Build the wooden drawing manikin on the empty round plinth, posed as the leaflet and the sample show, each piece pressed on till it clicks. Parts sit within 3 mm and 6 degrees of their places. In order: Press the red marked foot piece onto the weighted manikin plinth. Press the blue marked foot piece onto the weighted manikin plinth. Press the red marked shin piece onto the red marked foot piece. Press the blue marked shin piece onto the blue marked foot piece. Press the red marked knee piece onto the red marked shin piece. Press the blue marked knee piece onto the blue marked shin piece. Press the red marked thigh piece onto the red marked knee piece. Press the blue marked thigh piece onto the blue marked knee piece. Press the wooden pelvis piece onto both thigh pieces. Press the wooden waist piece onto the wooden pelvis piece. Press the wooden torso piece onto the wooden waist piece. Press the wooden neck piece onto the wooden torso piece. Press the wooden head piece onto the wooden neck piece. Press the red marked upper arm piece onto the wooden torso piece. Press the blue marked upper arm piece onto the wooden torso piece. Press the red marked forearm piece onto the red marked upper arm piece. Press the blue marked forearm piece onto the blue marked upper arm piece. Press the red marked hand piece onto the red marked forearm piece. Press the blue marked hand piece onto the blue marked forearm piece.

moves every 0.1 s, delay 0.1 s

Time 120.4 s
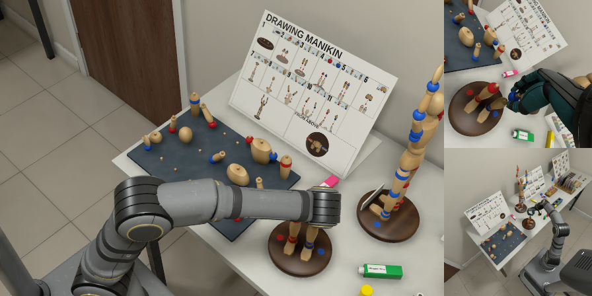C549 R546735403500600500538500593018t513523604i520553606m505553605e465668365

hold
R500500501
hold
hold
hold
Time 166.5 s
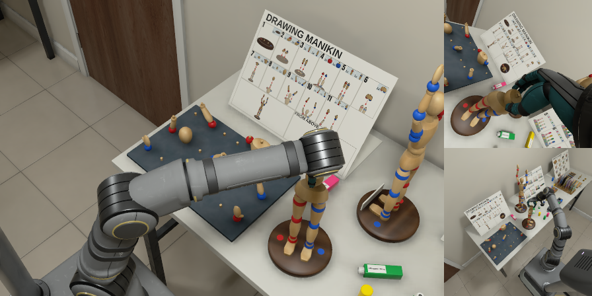C549 R541698405500600500538500592029t512518605i520559605m506560605e459665365

R501501501
R502503501500500501500
R502505501500500502500
R501505501
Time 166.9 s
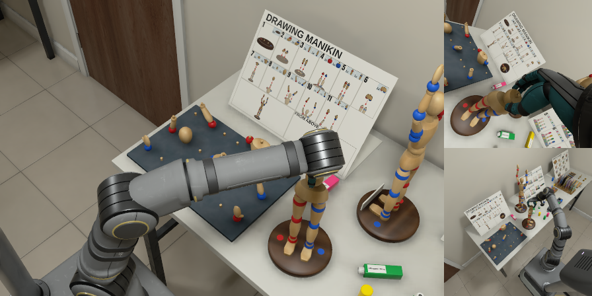C549 R542699405499600500538500592029t513518605i520559605m506559605e460665365

R500505501
R500505500
R500504500
hold
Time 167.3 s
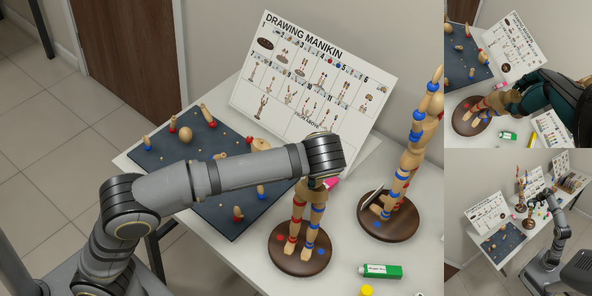C549 R542701405498600500538501593029t513518605i520559605m506559605e460665365

R501501500
hold
hold
hold
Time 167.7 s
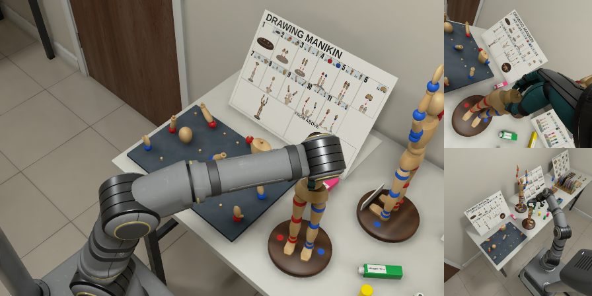C549 R542701405498600500538500592029t513518605i520559605m506559605e460665365

Rt500517496i499492498m499493498
R500500500501501500500t501523493i499489497m499490497
R500501500
R500503500t502524493i499488497m500488497
R500505501m500488496
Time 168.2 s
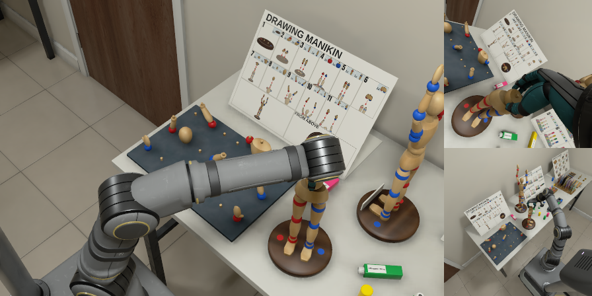C549 R542702405498600501539500592027t512519604i521558605m505560605e459665365

R500506501500499501500i498488497
R500508501
R501510500
R501511500
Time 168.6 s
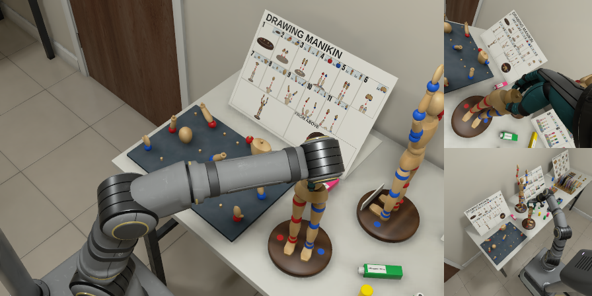C549 R541702405498600501538499592027t512519604i521558605m505559605e459665365

R501500501500500500500
hold
R501500501
hold
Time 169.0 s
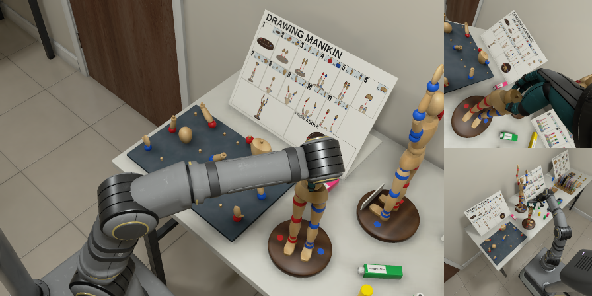C549 R542702406498600501538499592027t512519604i521558605m505559605e459665365

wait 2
Rt502518495i498491498m500491497
R501501500500500501500t501506499i499497499m500497499
Rt500499500i500501500m500501500
Rt500499500i500501500m500501500
Rt500499500i500502500m500502500
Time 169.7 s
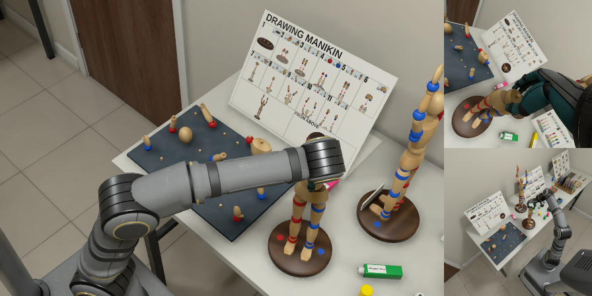C549 R542702405497600502538500592031t512517605i521559605m505561605e460665365

R500500500t500498500i500502500m500502500
Rt500495500i500506500m500506500
Rt501493500i500508500m500507500
Rt501495500i500506500m500505500
Rt501498500
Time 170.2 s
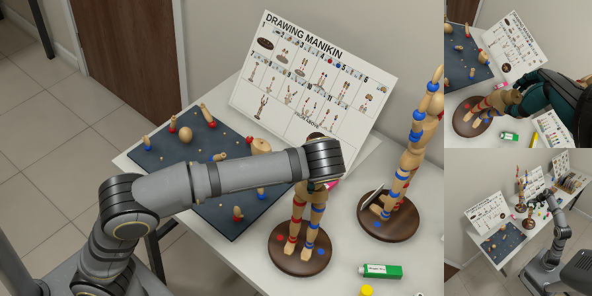C549 R541702405497600501538500592043t512511605i521566605m505567605e459665365

hold
Ri499500500
R501498501
R501490501
R500482505500501500500t500498500i500503500m500503500
R495481519500503500500t500497500i500504500m500504500
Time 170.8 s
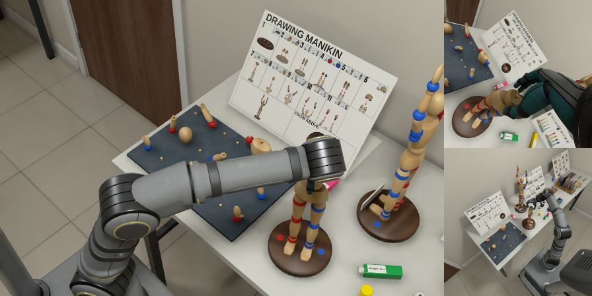C549 R542700406497600502539500592045t513510605i520568605m505568605e460666365

R490487535499504500500t500497500
R486502548499505499500
R485515552500506499500
R484524553500507500500
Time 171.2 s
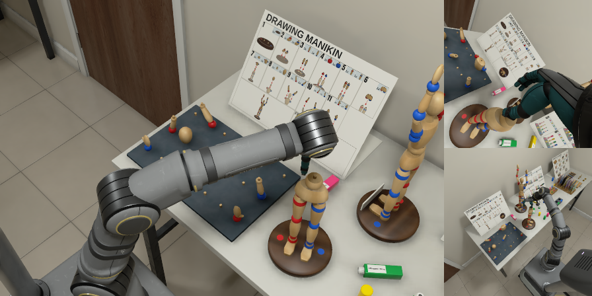C549 R537698421498600501544500590052t513508605i520571605m505572605e457665368

R484527552500508500500
R484529552500508499500
R484529552500508499500
R484529552500508499500
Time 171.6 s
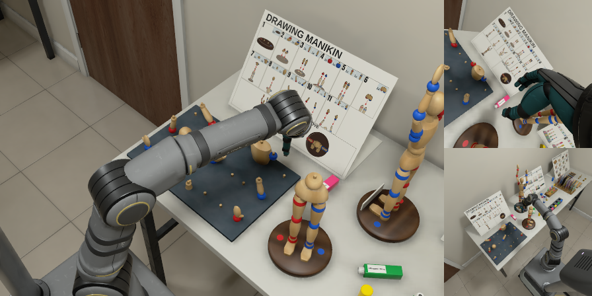C549 R532707438498600501552500585052t513507605i520572605m505572605e456665372

R485530552500508499500
R485531551500508499500
R485533549500508500500
R486538545500508500500
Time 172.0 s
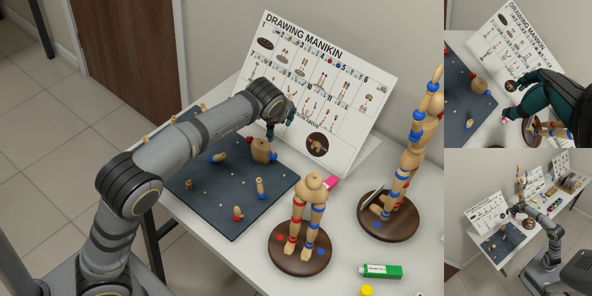C549 R527718456499600500561501580052t513507605i520572605m505572605e460667378

R488543541500508499500
R491547532500507499500
R493548522500505499500
R496541512500504500500
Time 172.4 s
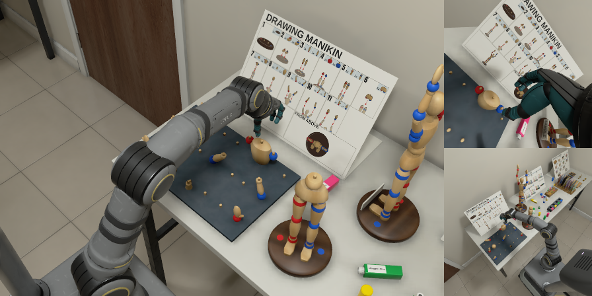C549 R522734471499600500568501573052t513507605i520572605m505572605e464671387

R499531505
R500518501
hold
hold
